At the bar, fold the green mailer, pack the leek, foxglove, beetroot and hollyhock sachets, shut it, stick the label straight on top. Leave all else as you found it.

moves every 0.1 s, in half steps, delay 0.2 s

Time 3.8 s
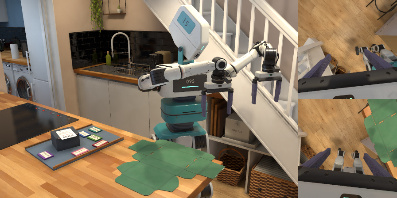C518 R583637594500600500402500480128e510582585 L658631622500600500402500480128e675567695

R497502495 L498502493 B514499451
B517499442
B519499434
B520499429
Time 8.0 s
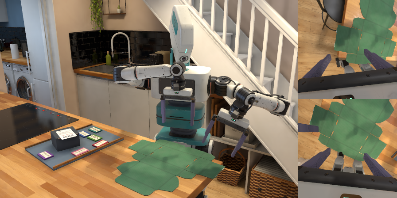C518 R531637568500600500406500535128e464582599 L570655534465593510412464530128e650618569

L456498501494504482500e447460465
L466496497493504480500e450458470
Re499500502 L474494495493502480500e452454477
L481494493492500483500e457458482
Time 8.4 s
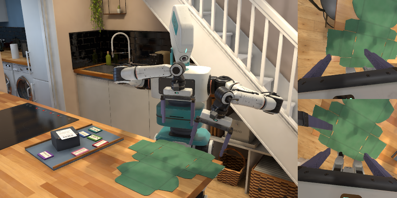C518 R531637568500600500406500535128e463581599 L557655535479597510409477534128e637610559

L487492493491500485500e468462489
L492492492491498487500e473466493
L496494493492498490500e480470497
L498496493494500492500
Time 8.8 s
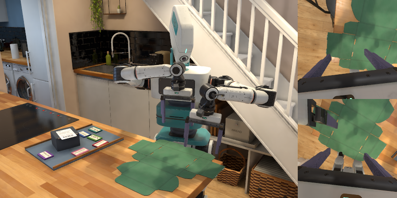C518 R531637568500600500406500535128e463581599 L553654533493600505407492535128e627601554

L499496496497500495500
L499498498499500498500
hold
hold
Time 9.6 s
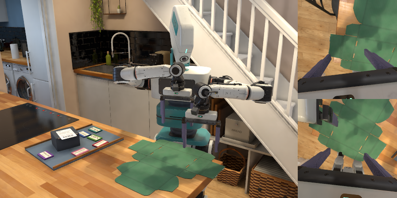C518 R529639568500600500406500535128e461583600 L552653532500600500406500535128e623596553

R433556518500500500460 L499526502500500500460
R433556518502500501460 L499526502500500500460
R434556516502500501460 L498526501500500500460
R436558516500500500463 L498530501500500500460
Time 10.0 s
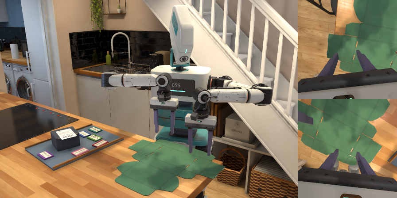C518 R513652572500600499406500535057e445590605 L552659532500600500406500535059e623599553

R446564515 L499542502
R460568510 L499550502e506514502
R478556505e487522511 L500546500
R494538500e498508501 L500534500
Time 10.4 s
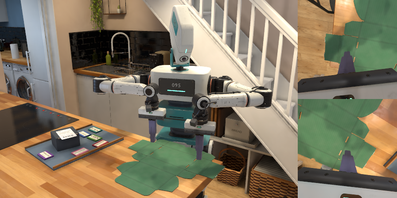C518 R499665576501600500406501535000e434599613 L551667532500600500406500535000e623603553

R500522500e503506497 L500522500
R499512498e503508497 L498512499
R479512484 L490512499e495514497
R456512464 L480512497e486516496
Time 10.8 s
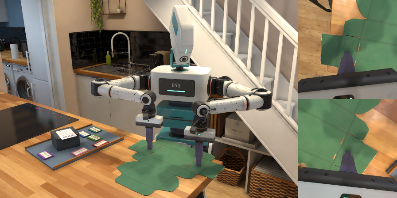C518 R497673576500600499406500535000e432602614 L551674532500600499406500535000e623604553

R434512445 L470512496502500501500e475504493
R422512434 L462512496e469504492
R423512432 L461512498
R426512435 L461512498
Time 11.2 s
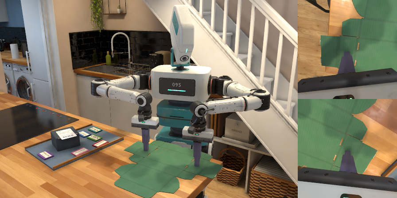C518 R490673570501600500406501534000e430603616 L548673532500600500406500535000e620605552

R435512441 L465512501
R447512451 L471512501
R466512470 L482512499
R483508487 L492506500
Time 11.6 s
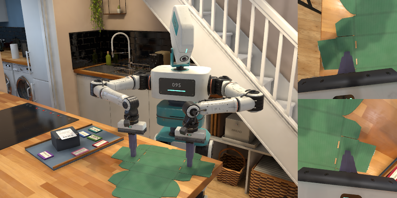C518 R475673557501600500406501534000e429604616 L540673532500600500406500534000e612605550

R491484496 L496478501
R493456502 L492448508501500502500
R499440529 L476440537503500511500
R497448557 L457454567506500518500e508484502
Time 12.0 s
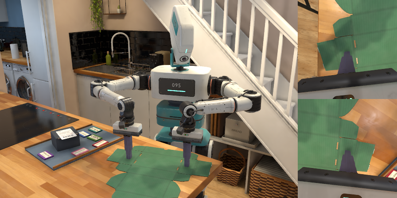C518 R471673553500600500406500534000e430604616 L538672532500600500406500535000e610605550

R494468577 L443472584508500523500e504492501
R493480589 L437482591510500523500
R494484594502500501500 L438486595510500525500
R494486587 L444486589508500523500
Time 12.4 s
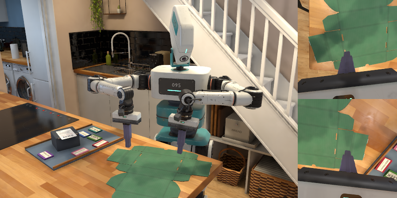C518 R470662564500600499406500535000e424599624 L529662545488599504407487534000e611601550

R496492553 L465492553507500514500
R500498516 L488498515
hold
hold
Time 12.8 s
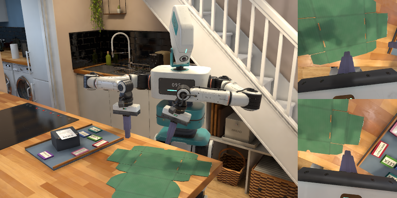C518 R469659581500600499406500535000e417598636 L517659562473596509410472533000e610603550

hold
L500500500
R503526503e497504503 L503526503
R509570506e498520499 L510568509
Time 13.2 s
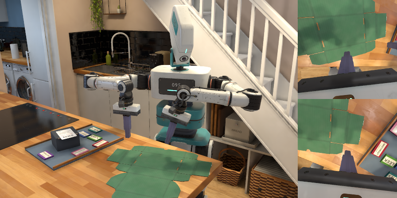C518 R469659581500600500406500535000e417598635 L517659562473596510410471533000e610604550

R509580506 L510578509
R505552503 L505550505
R499526502 L502526501
R499516502 L500518500
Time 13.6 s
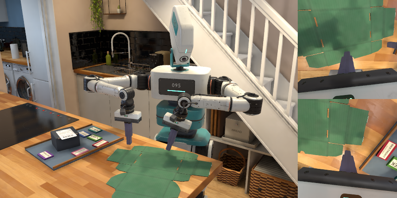C518 R470671582500600500406500535000e417602635 L519670563473596510410471533000e612609550

R500510500 L500514500
R501506498
hold
hold
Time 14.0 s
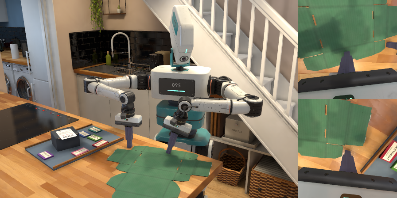C518 R470674583500600500406500535000e417604635 L519673563472596510410471533000e612611550

R507504496
R515502491
R521502491
R519502492
R514502493
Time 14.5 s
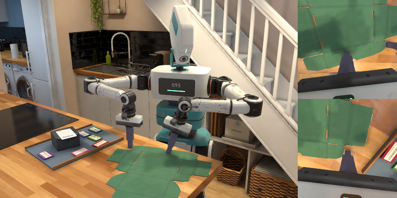C518 R472674582500600500406500535000e417604634 L519673563473596510410471533000e612611550

R514502493497498495500
R516498494493498480500
R517496492487500463500
R517492492483500454500
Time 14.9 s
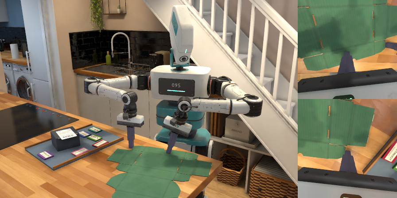C518 R473674582500600500406501534000e418603632 L519673563473596510410471533000e612611550

R519488492482498452500
R521482491483498454500
R525476490485500463500 L495512503501500502500
R533470486491500479500
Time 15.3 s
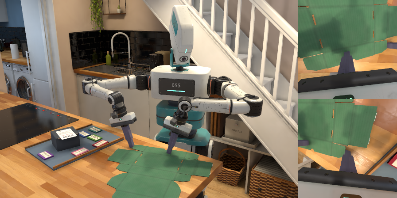C518 R474672581531594489411533532000e412609649 L520673563473596509410472533000e612611550

R544468483498498493500
R551474480502500507500e511478443
R546480481506500518500
R548490482508500523500
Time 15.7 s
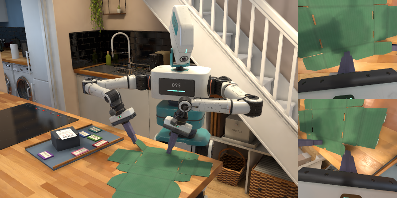C518 R481666579542590485416544531000e411610653 L519673563473596510410471533000e613611550

R551502480510500523500
R547514479508500523500
R540526484507500520500
R530532487505500514500
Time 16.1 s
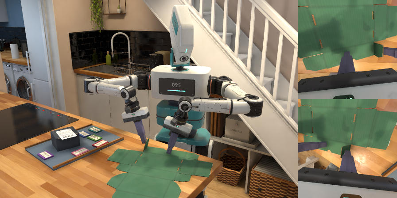C518 R492665575525596491409526533000e417604634 L519673563473596510410471533000e613611550

R519532492504500509500
R510526494
R507510496
R512466487499500496500
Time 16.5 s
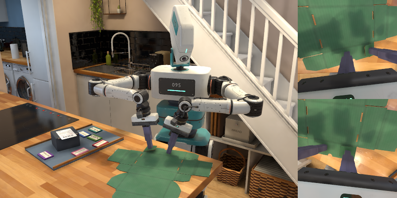C518 R497671573514599495407515534000e426603620 L519673563473596510410471533000e613611550

R513424473497500495500
R481432456500500500500
R441464443502500507500 L496506501
R420492442504500509500 L494474492
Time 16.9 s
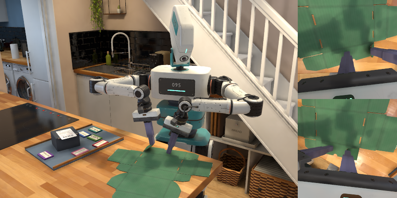C518 R499662568516598494407517534000e428600618 L519673563473596509410471533000e613611550

R417508445502500509500e503498497 L487440478
R419514448502500509500e503500497 L477448444
R419514448502500509500e509498490 L468478411
R419516446502500509500 L464498395
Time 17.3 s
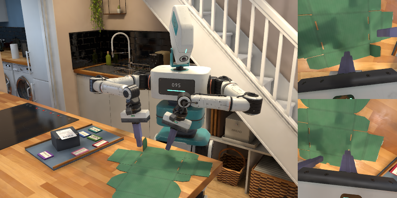C518 R482660556510599497407511534000e429598617 L517665559472596510410471533000e611608550

R421514446502500509500 L460502392e447498496
R425518453502500509500 L462504395e438498498
R433524455502500509500 L463508399e434500501
R446536463500500506500 L471528416e441508503
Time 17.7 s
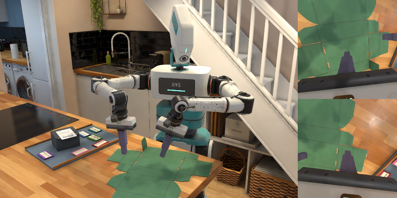C518 R465663544505600499406505534000e432598614 L509664537473596511410470533000e602607549

R460544473498500506500 L479544439
R479540486499500504500 L488546468
R495526495 L494538490
L501522498
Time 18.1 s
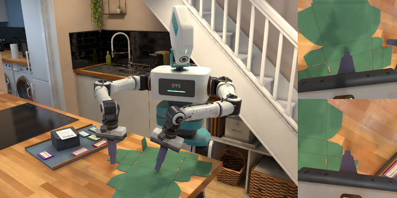C518 R454671537500600500406500534000e436602610 L504671521473596511410470533000e588609550

R500504500
hold
hold
hold
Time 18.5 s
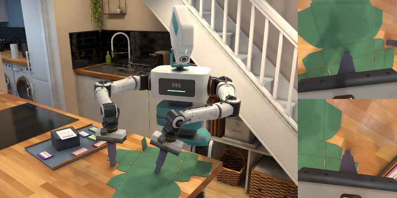C518 R454674537500600500406500534000e436604610 L503673520472595510411470533000e587611550

hold
R499502498
R499502496
hold
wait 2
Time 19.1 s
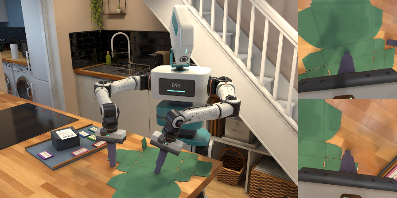C518 R454674537500600500406500534000e436604610 L503673520472595510410470533000e587611550

R509504496
R519506492500502500500
R519506491
R515504491
R512504493
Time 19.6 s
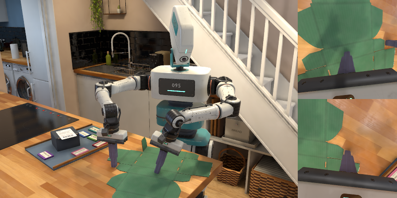C518 R456674536500600500406500535000e437604609 L503673520472595510410470533000e587611550

R514502493499500496500
R515500491492498481500
R517496492486498465500
R516494494483500454500
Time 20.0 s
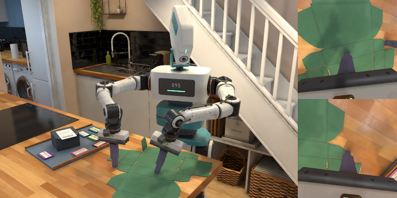C518 R456674536499600500407499536000e438604608 L503673520472596510410471533000e587611550

R516490494484500452500
R520484493485498457500
R525478490485498463500
R533472486492498477500
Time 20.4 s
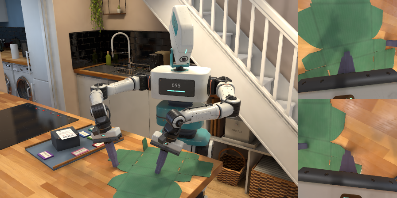C518 R458673535527596490411529534000e429610616 L504673520473596510410471533000e588611550

R541470484498498493500
R555474479504500507500
R549480480508500519500
R549490480508500523500
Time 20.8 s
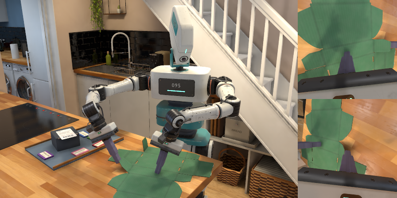C518 R463667533542589484416545531000e428611618 L504673520473596510410471533000e588611550

R549502480508500523500
R546518481508500523500
R542528482507500520500
R530532487506500516500
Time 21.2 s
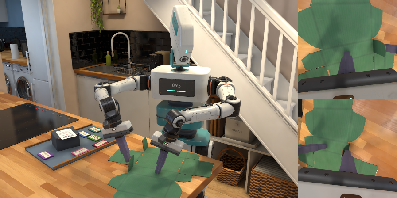C518 R474664529527596490410529533000e438605609 L504673520472596510410471533000e588611550

R519532492504500509500
R510528494
R507520496
R523502492498500493500
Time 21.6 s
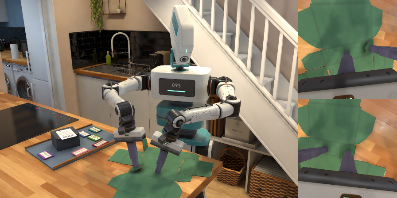C518 R481670527515599494407516534000e447605602 L504673520472596510410471533000e588611550

R543488486495500486500
R554484483494500482500
R549482486494500482500e502498501 L497508503
R529492491 L511472499501500496500
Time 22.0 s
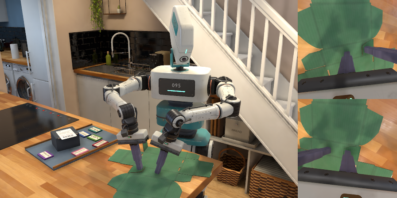C518 R486671525519598493408521534000e449607601 L504673520472596510410471533000e588611550

R507502496499500498500 L532438490498500493500
R500508500 L570446471493500486500
R500506500 L607482456492500477500
R500506500 L623504448492500475500
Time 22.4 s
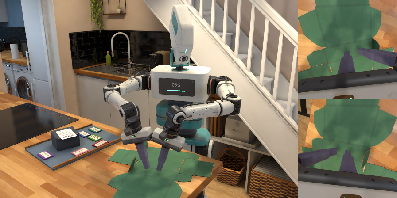C518 R493669523527596490410529533000e450606600 L507667519475596509410473533000e589607550

R500506500 L621510449492500475500e548484500
R498506499 L599528460494500478500
R498508499 L572542471494500484500
R500520500 L540542484496500491500
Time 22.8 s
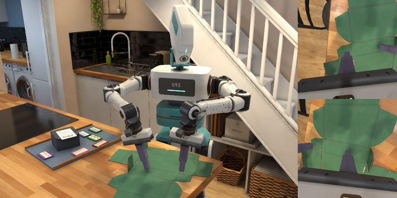C518 R493670523527596490410529533000e450607600 L532665508492600503406492534000e599603549

R500528500 L512528495
R499520502 L500514500
hold
hold
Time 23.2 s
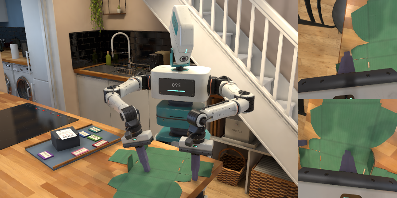C518 R493673523527596490410529533000e450609600 L542673504500600500406500534000e602605549

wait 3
L499502498
hold
L499502498
hold
hold
L496504499
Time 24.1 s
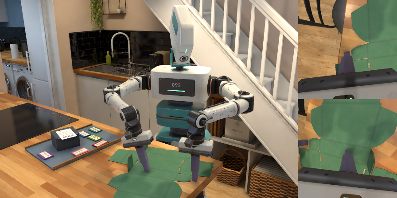C518 R493673523527596489410529533000e449609601 L542674504500600500406500534000e602606549

L494506500
L489506503
L486504505
L487502503
L487502503501500502500
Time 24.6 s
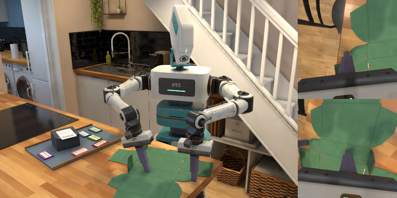C518 R493673523527596489410529533000e449609601 L541674504500600500406500534000e601606549

L486498505508500519500
R500516500501500498500 L484496504514500535500
L484494504517500544500
L484490506516502548500
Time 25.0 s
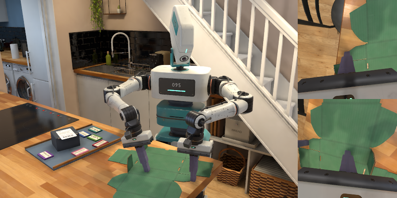C518 R493673523527596490410529533000e449609601 L540674505496600501406496534000e603607549

L480484507515502545500
L475478508515500537500e529518508
L466472512509500521500e508496502
L457468515501502504500e486484496
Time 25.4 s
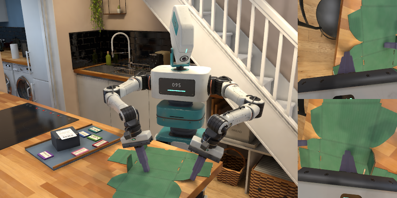C518 R493673523527596489410529533000e449609601 L539672505465593512413463531000e615613551

L445474521498502493500
L448484515494500482500
L450492516492500477500
L448502515492500477500
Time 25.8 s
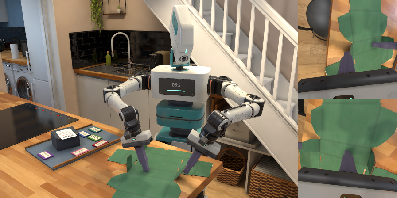C518 R493673523527596489410529533000e449609601 L532665508460590514415457531000e612611550

L452516516492500477500
L457526514493500480500
L469534508496500484500
L480534505496500491500
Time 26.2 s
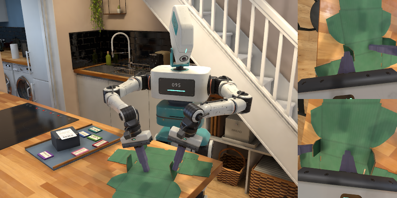C518 R493673523527596489410529533000e449609601 L521665512477597508409475533000e598606549

L489528501
L493512502
L487466511501500502500
L485426525e502462501
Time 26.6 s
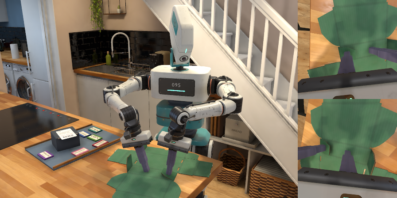C518 R493673523527596489410529533000e449609601 L516672514485599505407484533000e590607550

L518434540500500500500e542458499
R506510502 L560464553500500494500e577472498
R508476508 L581492554500500492500
R515442523 L581508552498500491500
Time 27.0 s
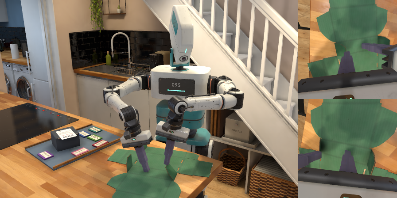C518 R493673523527596489410529533000e449609601 L515660519484599505407483534000e593601550

R523446554 L583514555498500491500
R533478587 L583514555498500491500
R539498603 L581516554501500490500
R540502606 L581516552501500490500
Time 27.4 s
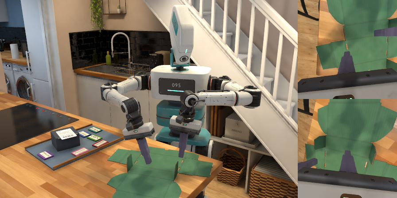C518 R496665529527596489410529533000e444605604 L533660531490599502406490534000e612600550

R541504604e465490532 L578520550500500492500
R541508602 L571526546500500492500e556500521
R534526583502498499500 L556538538500500494500e545508518
R522544558 L540544527499500496500e529514514
